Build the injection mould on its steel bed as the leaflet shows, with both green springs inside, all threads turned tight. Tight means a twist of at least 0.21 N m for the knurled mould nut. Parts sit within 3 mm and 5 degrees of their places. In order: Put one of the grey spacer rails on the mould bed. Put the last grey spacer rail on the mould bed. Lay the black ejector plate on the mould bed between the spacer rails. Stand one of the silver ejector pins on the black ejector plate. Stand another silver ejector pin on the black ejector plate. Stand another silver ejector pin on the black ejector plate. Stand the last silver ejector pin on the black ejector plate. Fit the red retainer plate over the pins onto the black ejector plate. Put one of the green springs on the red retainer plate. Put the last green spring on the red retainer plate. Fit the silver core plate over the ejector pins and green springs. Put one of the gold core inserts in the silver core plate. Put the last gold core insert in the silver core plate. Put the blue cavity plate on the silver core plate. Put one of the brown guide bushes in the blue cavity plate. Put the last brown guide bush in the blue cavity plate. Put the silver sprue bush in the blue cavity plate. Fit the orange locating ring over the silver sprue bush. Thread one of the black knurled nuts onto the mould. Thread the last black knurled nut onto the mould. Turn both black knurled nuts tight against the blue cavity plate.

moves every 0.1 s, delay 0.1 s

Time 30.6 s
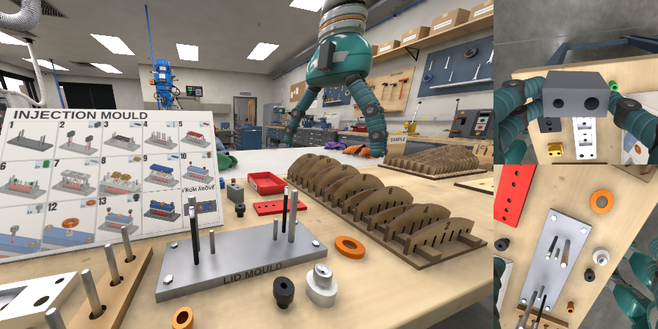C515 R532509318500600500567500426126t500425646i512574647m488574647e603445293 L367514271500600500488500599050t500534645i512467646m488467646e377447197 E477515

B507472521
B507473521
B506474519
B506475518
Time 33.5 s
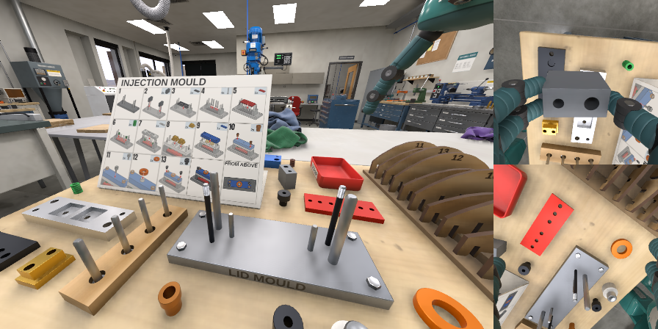C526 R564505299500600500536500407126t500425646i512574647m488574647e619440249 L394509316500600500525500597050t500534645i512467646m488467646e374442244 E499525

hold
hold
hold
hold
hold
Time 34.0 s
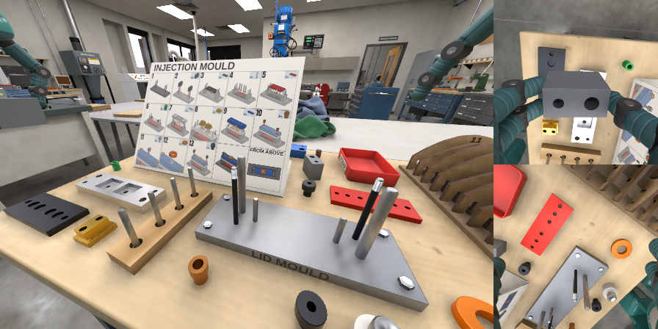C527 R568504295500600500530500405126t500425646i512574647m488574647e620439242 L399508322500600500531500595050t500534645i512467646m488467646e376441251 E502527

L502498499
L513498497
L527498494
L541498490501501500500
L550499488
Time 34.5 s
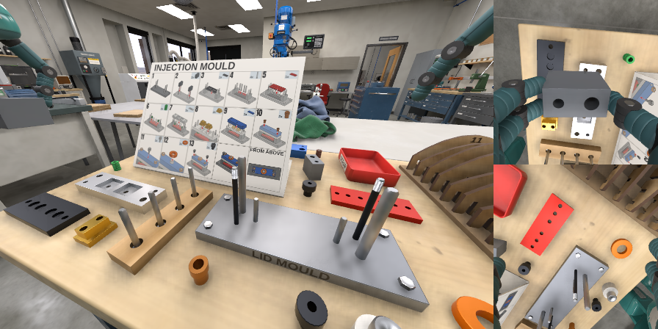C527 R568504295500600500530500405126t500425646i512574647m488574647e621439242 L407508320500600500531500595050t500534645i512467646m488467646e377440252 E502527

L553498487501500500500
L555498487501500499500e514491512
L554498487501500499500
L554499486501501500500
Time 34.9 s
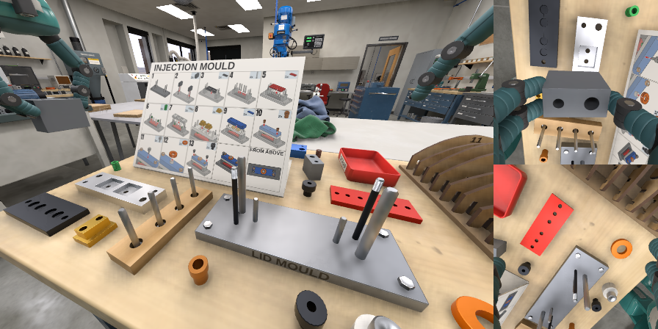C527 R568504295500600500530500405126t500425646i512574647m488574647e620439242 L430508314500600502531498595050t500534645i512467646m488467646e383437258 E502527

L554498487502501500500
L555498487
L552499487501500499500e528492519
L552500487e530492518
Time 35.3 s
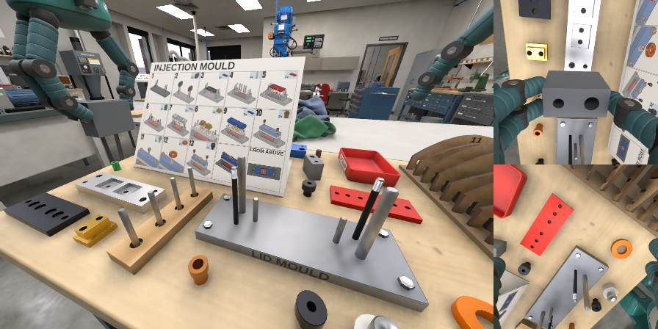C527 R568504295500600500530500405126t500425646i512574647m488574647e620439242 L453508308500600504532496595050t500534645i512467646m488467646e394435266 E502527

L548500488501501499500e531494517
L546500489e532495516
L542503490501500500500e532497515
L542503490e533497514
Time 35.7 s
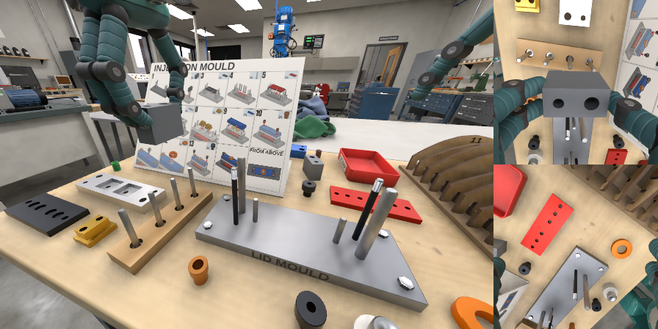C527 R568504295500600500530500405126t500425646i512574647m488574647e620439242 L473509303501600505533495594050t500534645i512467646m488467646e407433273 E502527

L540502490501500499500e532497511
L537503490
L531501492501501500500
L525502494501501500500
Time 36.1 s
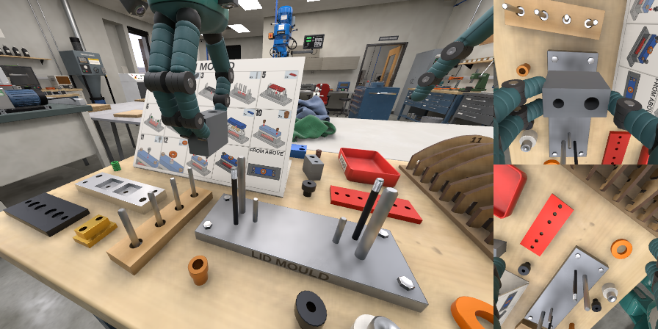C527 R568504295500600500530500405126t500425646i512574647m488574647e620439242 L490511299501600506533494594050t500534645i512467646m488467646e421432278 E502527

L514500497
hold
hold
hold
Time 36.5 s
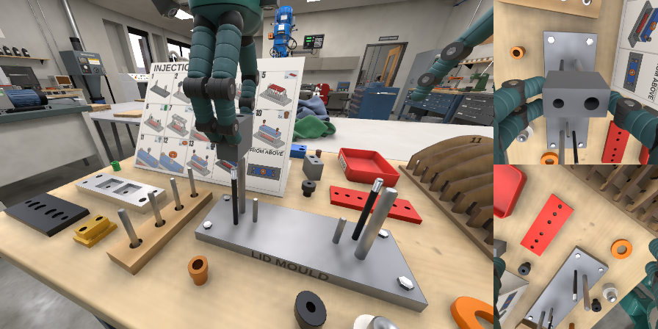C527 R568504295500600500530500405126t500425646i512574647m488574647e620440242 L495512298501600507533493594050t500534645i512467646m488467646e424433279 E502527

L501504499500500499500
L502508499500500498500
L501509499
L500508500
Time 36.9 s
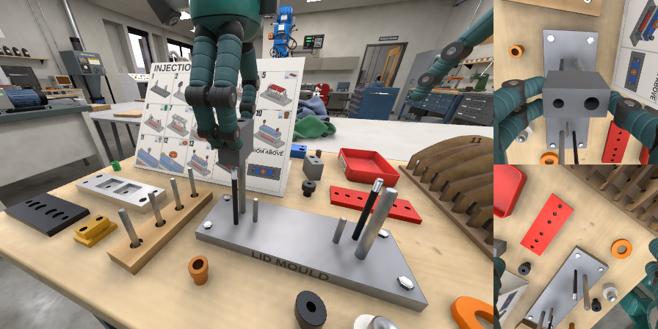C527 R568504295500600500530500405126t500425646i512574647m488574647e620440242 L495514298503600507533493594050t500534645i512467646m488467646e424434279 E502527

L500513500
L500519500
L499523500
L499524500
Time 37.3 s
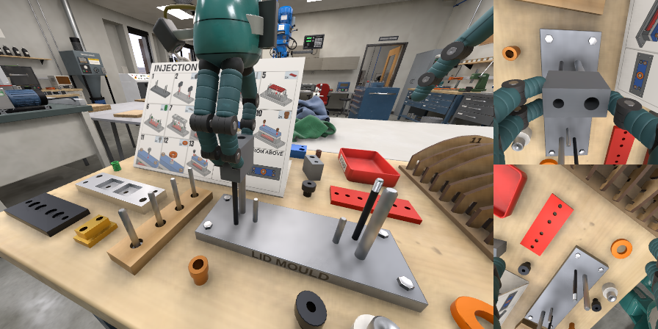C527 R568504295500600500530500405126t500425646i512574647m488574647e620440242 L496522298503600507533493594050t500534645i512467646m488467646e425438281 E502527

L500524500
L500524500e506511505
L500525500e506511505
L500523500e505512505
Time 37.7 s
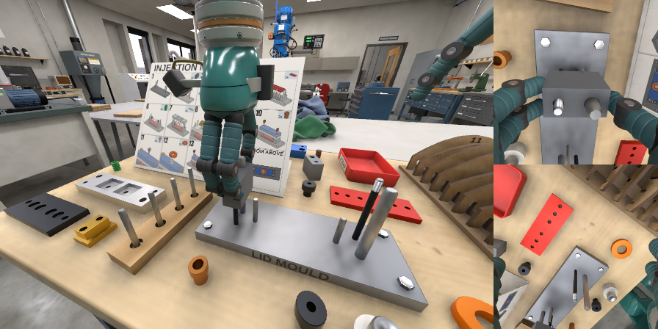C527 R568504295500600500530500405126t500425646i512574647m488574647e620440242 L495533298503600507533493594050t500533645i512466646m488467646e427444284 E502527

L500519500e504511503
L499512500e503507502
L499505500
L500502500
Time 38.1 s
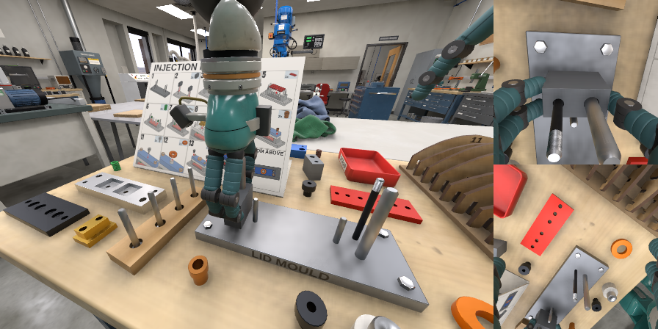C527 R568504295500600500530500405126t500425646i512574647m488574647e620440242 L495540298503600507533493594050t500533645i512467646m488466646e428447285 E502527

hold
hold
R494500509501502501500t500504500i500496500m500496500 L500500500t500477494i500519496m500519496
R487500520502504502500t500512500i500488500m500488500 Lt500492498i500507499m500507499
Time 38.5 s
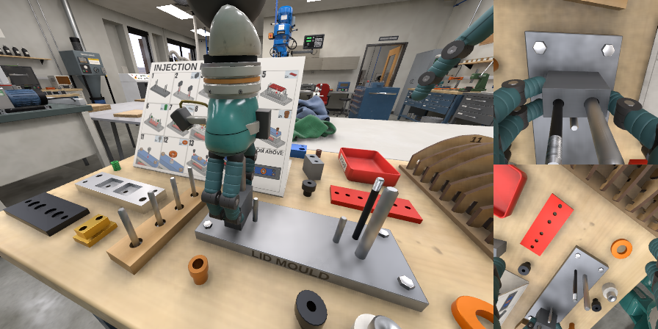C527 R567504297499600501529501404126t500426646i512573647m488573647e620439243 L495540298503600506533493594050t500534645i512466646m488466646e428447285 E502527

R481500530504506504500 Lt500501500i500499500m500499500
R477500537505508505500t500510499i500489499m500489499 L500498500t500502500i500498500m500498500
R475499540505509505500t500507500i500489500m500489500 L500488500t500503500i500497500m500497500
R474499541505509506500t500506500i500489500m500489500 L500475500t500503500i500496500m500496500
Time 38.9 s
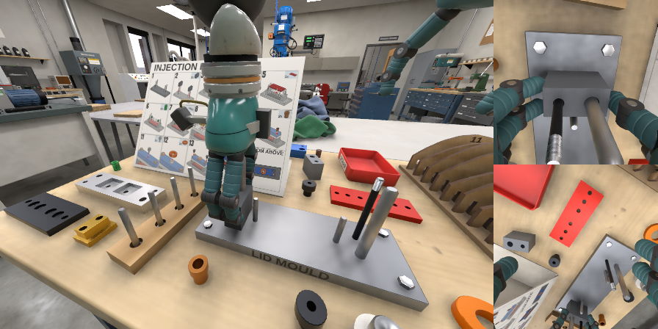C527 R558504312494600507518508402102t500439645i512558647m488558647e613441253 L496538298503600506533493594056t500536645i512464647m488464647e427446284 E502527

R474500541505509506500t500506500i500488500m500488500e477502524 L500461500t500508500i500492500m500491500
R474502541505509506500t500506500i500489500m500489500 L498454499m500494500
R475508540505509506500t500507500i500495500m500495500 L491454500t500505500i500496500
R477517536504508506500t500508500i500495500m500495500 L480460501499500500500
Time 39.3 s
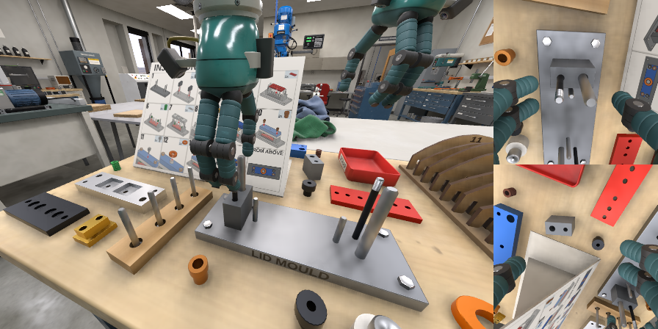C527 R546505330486598515504515401083t500446646i512546647m488546647e602443264 L494520298503600507533492594069t500543645i512457647m488457647e423437281 E502527

R482530528503506505500t500509500 L465475502498500501500
R488540519503504503500t500501500i500497500m500497500 L454492504e461495484
R494545510t500511500i500488499m500488499 L449500504
R499542504t500502500i500499500m500499500 L448499504499500500500
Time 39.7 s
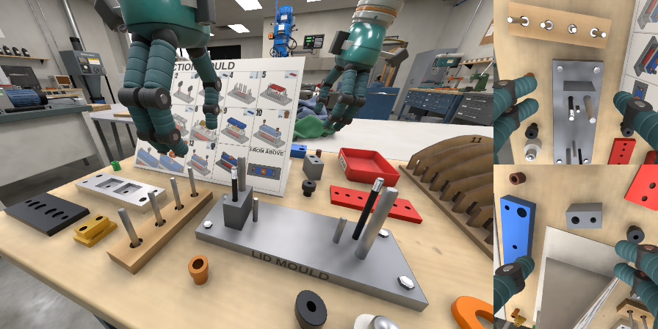C527 R540521339483597519497518402072t500453646i512542647m488542647e597452270 L476514299502600506533494594070t500544645i512457647m488457647e407434273 E502527

R501537500t500500499 L447501503498501501500
R500525499t500499499i500505500m500505500 L447501504498501501500
R500512499 L447500504
R500504500t500501500 L447500503499500501500e468502473
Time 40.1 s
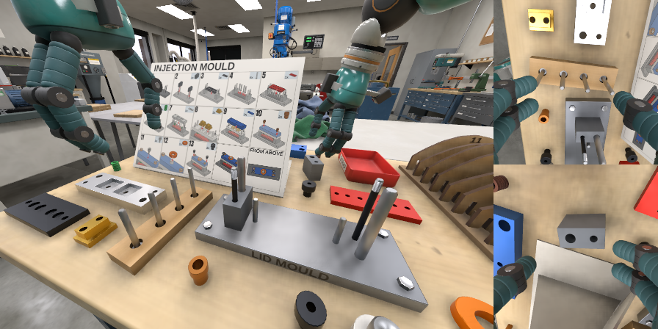C527 R540533339483597519497519402070t500455645i512542646m488542646e596458271 L453514301502600504534496594070t500544645i512457647m488457647e389437263 E502527

R500500500 L447500503
L448499504499500501500
L447500504498501501500
L448500504
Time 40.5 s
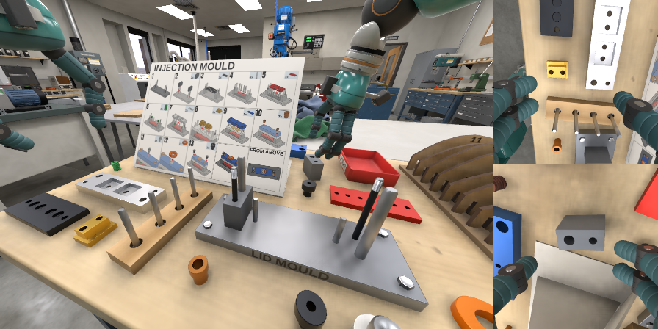C527 R541533339482597519497519402070t500456645i512543646m488543646e597458272 L431514303501600502535498594070t500544645i512457647m488457647e377439251 E502527

L449500504499500501500
L453500504499500501500
L462500503
L473500502499500501500
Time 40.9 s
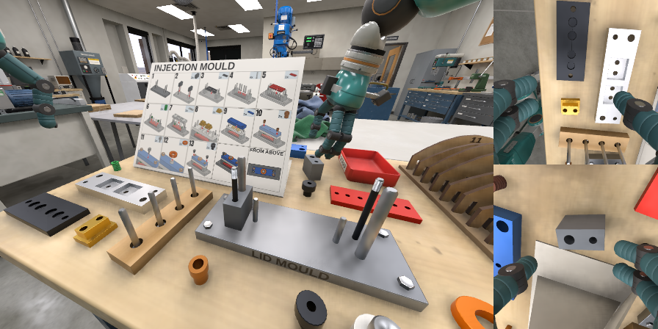C527 R541533339482597519497519402070t500456645i512543646m488543646e597458272 L411514305501600500535499594070t500544645i512457647m488457647e370442242 E502527

L487500501
hold
L500500500
hold
R500501500
R500509501
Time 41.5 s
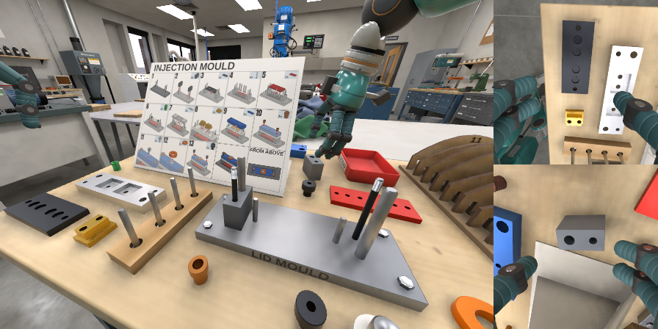C527 R541533339483597519497519402070t500456645i512543646m488543646e597458272 L407514305500600500535500594070t500544645i512457647m488457647e369442241 E502527

R501519502500499500500
R501524501500498500500
R501523501
R500519500
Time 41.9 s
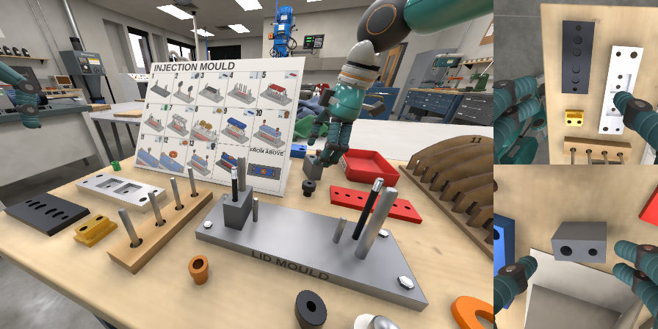C527 R541541339482597519499519402070t500456645i512543646m488543646e596463273 L407514305500600500535500594070t500544645i512457647m488457647e369442241 E502527

R500515500
R500508500
hold
hold
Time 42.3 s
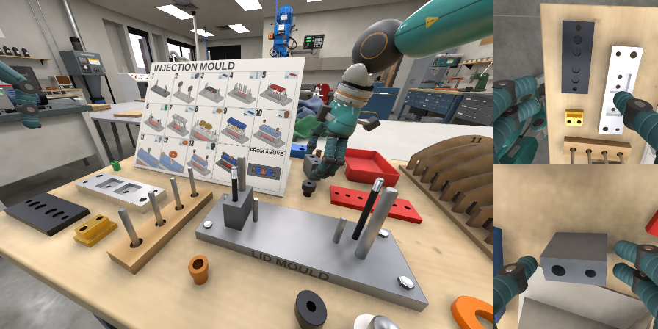C527 R541546339482597519499519402070t500456645i512543646m488543646e595465273 L407514305500600500535500594070t500544645i512457647m488457647e369442241 E502527

Rt500504500i500496500m500496500
Rt500505500i500495500m500495500
Rt500505500i500495500m500495500
Rt500505500i500495500m500495500
Rt500505500i500495500m500495500
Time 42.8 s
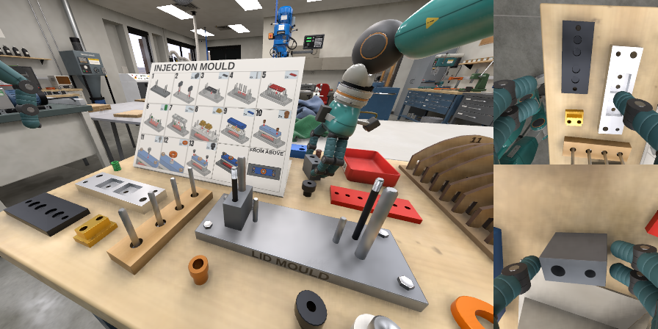C527 R541546339482597519499519402061t500460645i512538646m488538646e595465273 L407514305500600500535500594070t500544645i512457647m488457647e369442242 E502527

Rt500505500i500495500m500495500
Rt500505500i500495500m500495500
Ri500497500m500497500
Rt500516497i500488498m500488498
Rt500527492i500479495m500479495
R500498500t500531490i500476494m500476494
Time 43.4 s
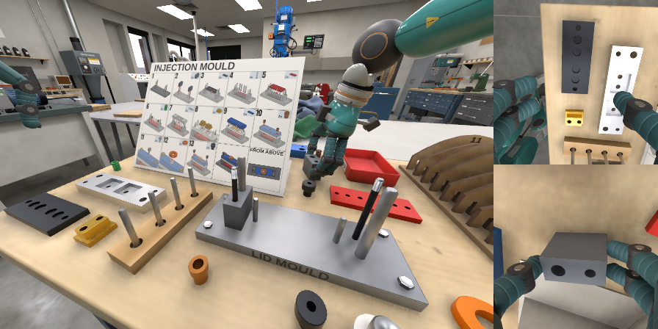C527 R541546339482597519499519402053t500464646i512535647m488534647e595465273 L407514305500600500535500594070t500544645i512457647m488457647e369442242 E502527

R500488500t500532489i500475493m500475493
R500474500
R500458501t500530490e503475496
R499449499 Le501497500
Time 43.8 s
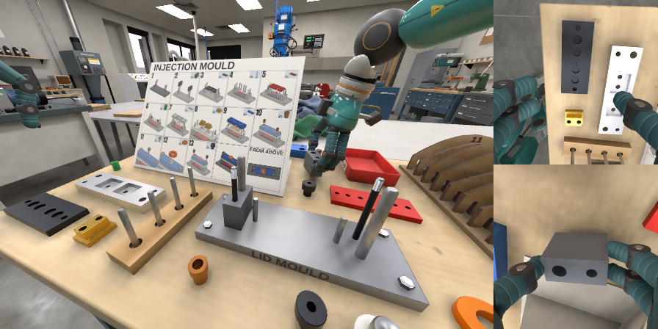C527 R541539339482597519498519402051t500466645i512534646m488534646e596459272 L407514305500600500535500594070t500544645i512457647m488457647e369442241 E502527

R499447495500498499500
R499448489500495498500
R498459478500490496500
R496469469499485494500
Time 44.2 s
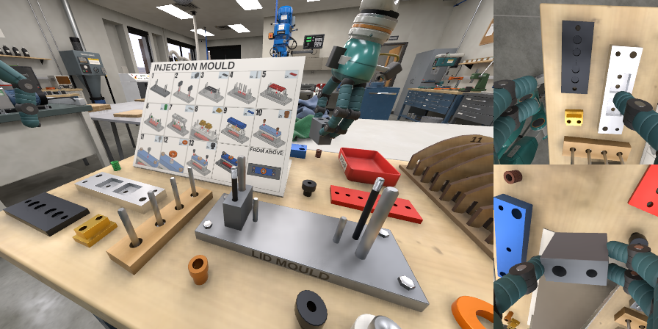C527 R541517336483597518504519402051t500466645i512534646m488534646e599448268 L407514305500600500535500594070t500544645i512457647m488457647e370441241 E502527

R496481464498483494500
R496489464499483494500
R497496463498483494500
R496498464498483495500
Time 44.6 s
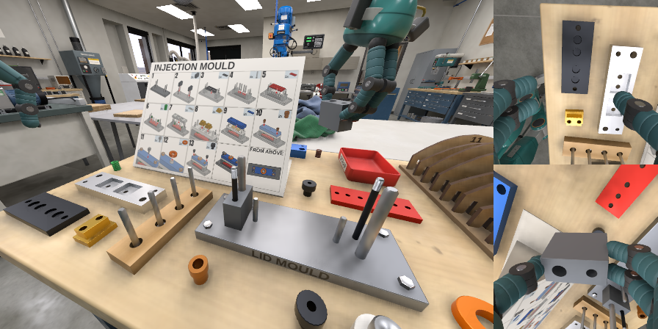C527 R539510321488598513530516406051t500466645i512534646m488534646e602444264 L407514305500600500535500594070t500544645i512457647m488457647e370441241 E502527

R496499464498483495500e505493493
R496499465498483495500e503492494
R497499467497484495500e503494495
R497500468497485496500e502496496
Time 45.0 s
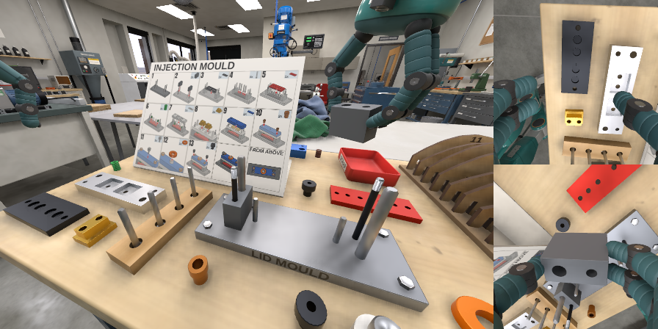C527 R538510306493599508554511416051t500466645i512534646m488534646e605441261 L407514305500600500535500594070t500544645i512457647m488457647e370441241 E502527

R497500470497485497500e502496496
R497500471497486497500
R497501472497487497500
R497500474498488497500
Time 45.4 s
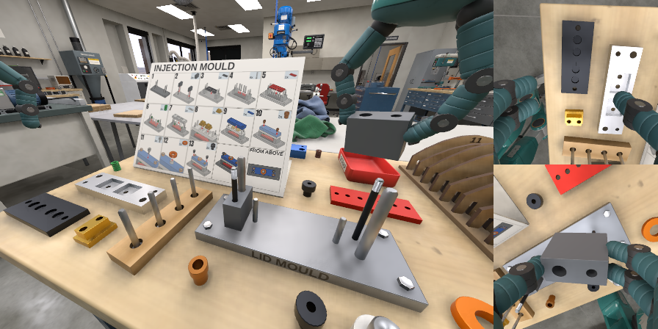C527 R536511292497600503571504429051t500466645i512534646m488534646e605440260 L407514305500600500535500594070t500544645i512457647m488457647e370441242 E502527

R498499478498489497500
R498499483498488498500
R498499490499475499500
R499499497500460500500
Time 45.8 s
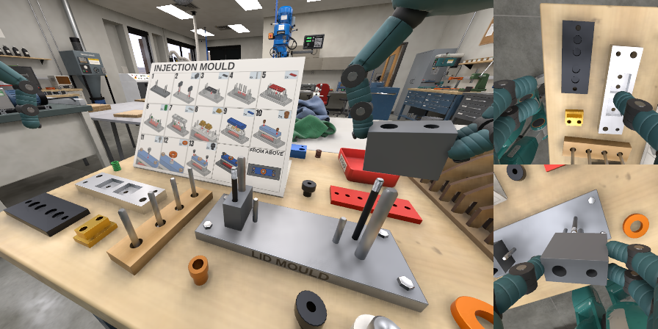C527 R536511284500600500584500445051t500466645i512534646m488534646e605440260 L407514305500600500535500594070t500544645i512457647m488457647e370441242 E502527

R500499500500452500500e501504501
R501499500500450499500
R500498500501450499500
R500498500501450500500e501505501
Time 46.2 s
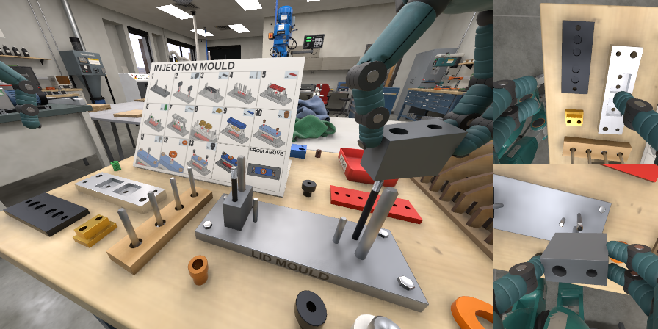C527 R536511284500600500599500513051t500466645i512534646m488534646e606442261 L407514305500600500535500594070t500544645i512457647m488457647e370441241 E502527

R500499500500451500500
R500499500500451500500
R500498500501451500500e500504501
R500498500501454500500
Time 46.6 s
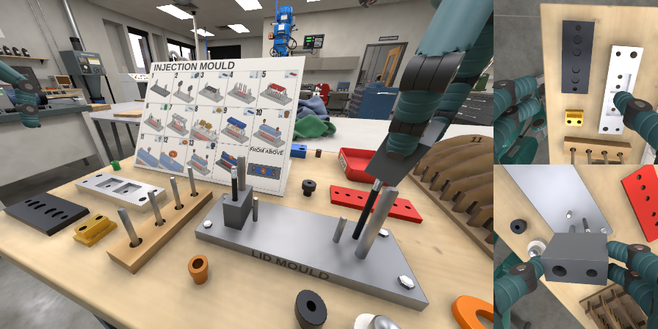C527 R535511284500600500565500576051t500466645i512534646m488534646e607445261 L407514305500600500535500594070t500544645i512457647m488457647e370441241 E502527

R500498500500470499500
hold
hold
hold
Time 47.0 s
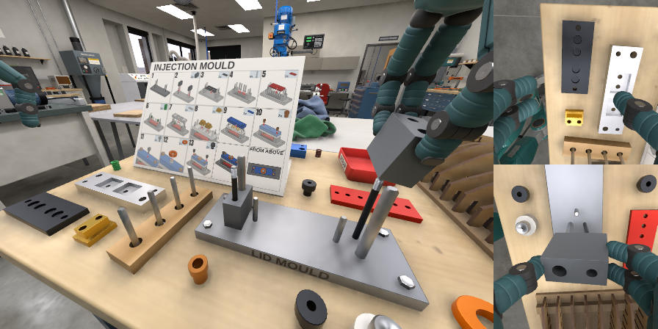C527 R536511284500600500534500594051t500466645i512534646m488534646e606446262 L407514305500600500535500594070t500544645i512457647m488457647e370441241 E502527

R500500500498500499500
R499501500496499498500
R499502501494499497500 L500500500
R499501502494499497500
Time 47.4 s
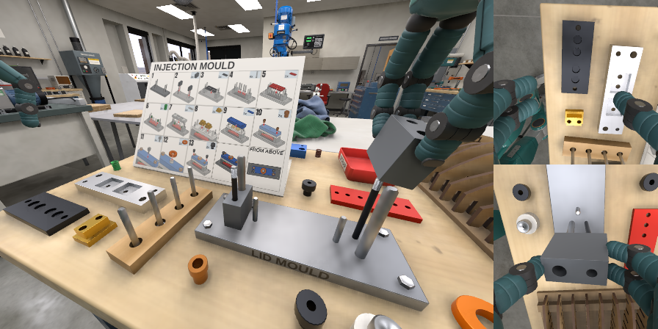C527 R535511284502600496533503594051t500466645i512534646m488534646e604446264 L407514305500600500535500594070t500544645i512457647m488457647e370441242 E502527

R499501502494500497500
R500502501495500497500
R500502501495499497500
R499501501494499496500
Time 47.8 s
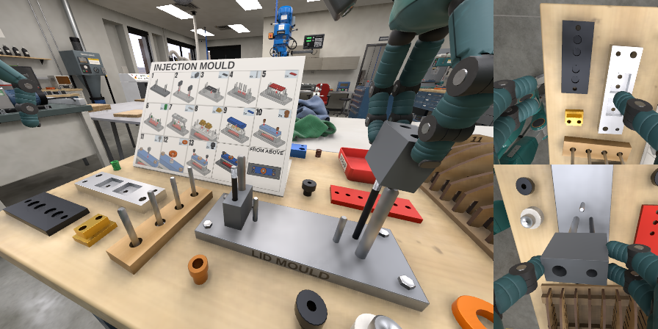C527 R535513284507599487533510594051t500466645i512534646m488534646e601448267 L407514305500600500535500594070t500544645i512457647m488457647e370441242 E502527

R499501501494499497500
R499502501495500497500e492500505
R500505501
R500507501
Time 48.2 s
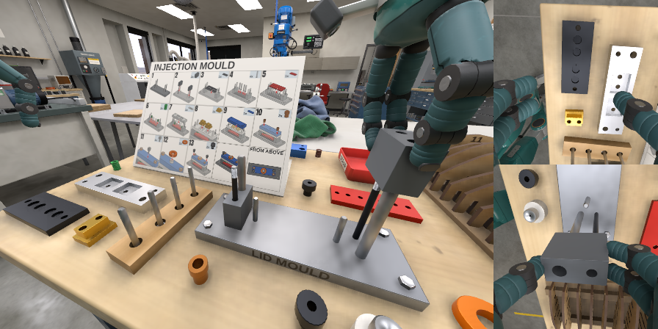C527 R535514284512597479533516593051t500466645i512534646m488534646e597448269 L407514305500600500535500594070t500544645i512457647m488457647e370441241 E502527

R500512500
R500516500
R500521500
R499525500
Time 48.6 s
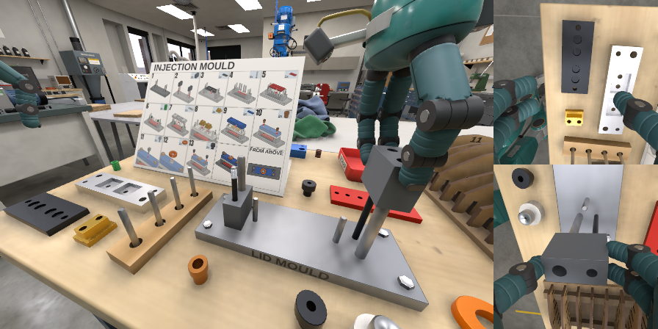C527 R535521285512597479533516593051t500466645i512534646m488534646e597453270 L407514305500600500535500594070t500544645i512457647m488457647e370441242 E502527

R499526500
R500526500e498512503
R500526500e498512503
R499525500e498513503
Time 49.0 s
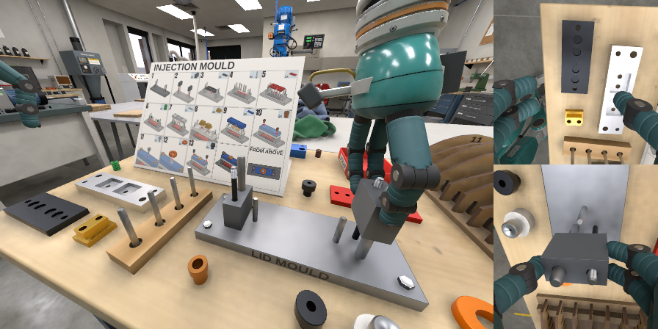C527 R535533285512597479533516593051t500466645i512534646m488534646e596459272 L407514305500600500535500594070t500544645i512457647m488457647e370441241 E502527

R499521500e498512502
R500514500e498507501
R500507500
hold
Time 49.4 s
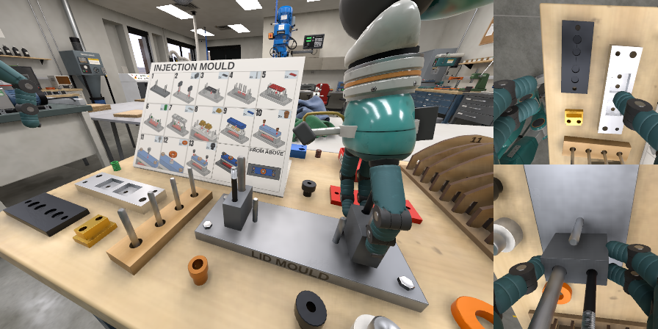C527 R535541285512597479533516593051t500466645i512534646m488534646e596462272 L407514305500600500535500594070t500544645i512457647m488457647e370441241 E502527

hold
hold
R499502500t500516497i500487498m500487498 L500512500
Rt500501500i500500501m500500501 L500525500
